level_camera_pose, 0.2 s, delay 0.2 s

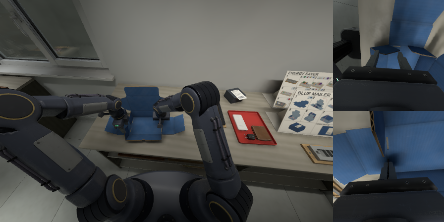R -34 676 465, 0 98 22, -100 0 -1, 2. L -264 613 375, 0 100 -1, -1 1 100, 54. Base. Head 0 50. Camera 1514, 0 77 64, 100 0 0
R492669366500598522400500499002 L434653344500600499499501600054 B500500500 E500500

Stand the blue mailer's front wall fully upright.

R492671366500598521400500499000 L434654356500600500499500600051
